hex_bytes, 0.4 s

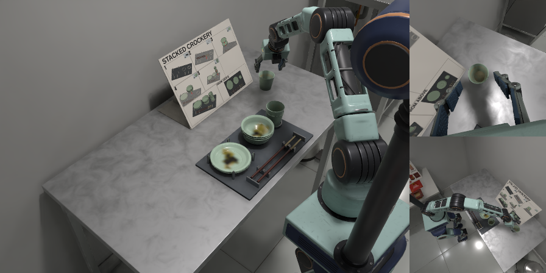R 253 909 1381, -1 87 50, 100 -4 9, 84. Base. Camera 1041, -1 69 73, 100 2 0

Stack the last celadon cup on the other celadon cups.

91483794689073575A639800800800
